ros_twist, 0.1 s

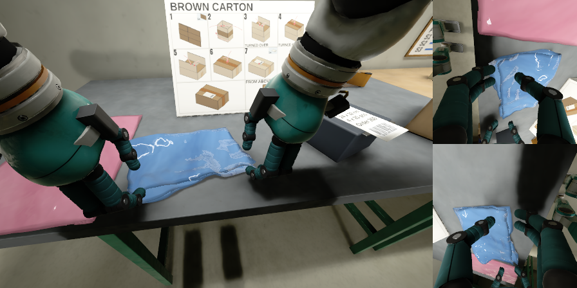R 377 -99 43, 24 16 -96, -96 -10 -26, 32, tips 0 -25 145, 12 24 146, -12 24 147. L 350 101 45, 27 -10 -96, 96 10 26, 32, tips 0 25 145, 12 -24 147, -12 -24 146. Base. Head -7 40. Camera 192 -11 235, 76 -9 -65, -12 -99 0

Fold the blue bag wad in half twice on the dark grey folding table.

right_twist: {linear: {x: -0.010, y: 0.002, z: 0.074}, angular: {x: 0.00, y: 0.00, z: 0.00}}
right_gripper: {position: 0.036}
right_thumb: {thumb_x: 0.000, thumb_y: 0.000, thumb_z: 0.000}
right_index: {index_x: 0.000, index_y: 0.000, index_z: 0.000}
right_middle: {middle_x: 0.000, middle_y: 0.000, middle_z: 0.000}
left_twist: {linear: {x: -0.009, y: -0.004, z: 0.070}, angular: {x: 0.00, y: 0.00, z: 0.00}}
left_gripper: {position: 0.036}
left_thumb: {thumb_x: 0.000, thumb_y: 0.000, thumb_z: 0.000}
left_index: {index_x: 0.000, index_y: 0.000, index_z: 0.000}
left_middle: {middle_x: 0.000, middle_y: 0.000, middle_z: 0.000}
cmd_vel: {linear: {x: 0.000, y: 0.000}, angular: {z: 0.00}}
head: {pan: 0.00, tilt: 0.00}
